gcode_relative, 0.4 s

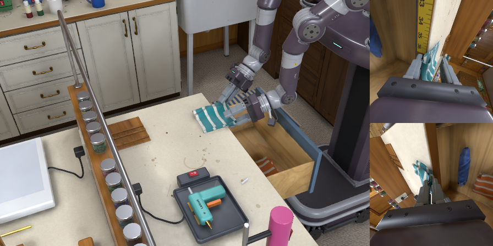R 529 -55 837, 74 17 -65, -66 -1 -76, 10. L 547 32 817, 92 -17 -35, 35 0 94, 46. Base. Camera 1083 1066 1780, -25 -72 -64, -93 37 -4

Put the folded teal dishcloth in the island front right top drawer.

T1 G91 G1 X0.0 Y0.0 Z0.0 A0.0 B0.0 C0.0 S7.9
T2 G91 G1 X-1.5 Y-0.4 Z1.6 A0.0 B0.0 C0.0 S38.4
